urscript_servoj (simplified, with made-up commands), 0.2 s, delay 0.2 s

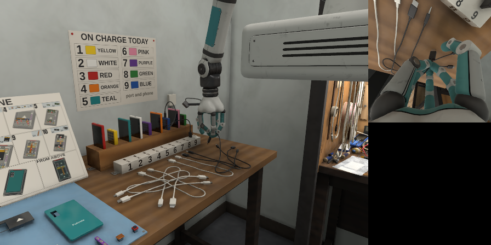R joints 22 52 106 -10 21 103, 512 -203 89, -1 -6 -100, -43 -90 6, 0, tips 0 -5 144, 48 -16 147, 4 6 144, -7 10 146, -9 -1 147. Torso joints 851. Base. Camera -31 560 354, 65 -72 -23, -74 -67 -1
servoj([0.3926, 0.9141, 1.8489, -0.1728, 0.3627, 1.7891])
rq_move(255)
set_thumb([0.000, -0.005, 0.144])
set_index([0.048, -0.016, 0.147])
set_middle([0.004, 0.006, 0.144])
set_ring([-0.007, 0.010, 0.146])
set_little([-0.009, -0.001, 0.147])
set_torso([0.851])
set_base([0.000, 0.000, 0.0000])

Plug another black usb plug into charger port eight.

servoj([0.3410, 0.8890, 1.8322, -0.3834, 0.3988, 1.5508])
set_thumb([0.000, 0.008, 0.134])
set_index([0.048, -0.015, 0.147])
set_middle([-0.003, -0.004, 0.136])
set_ring([0.001, -0.001, 0.139])
set_little([0.004, 0.001, 0.140])
set_base([0.000, 0.000, 0.0001])
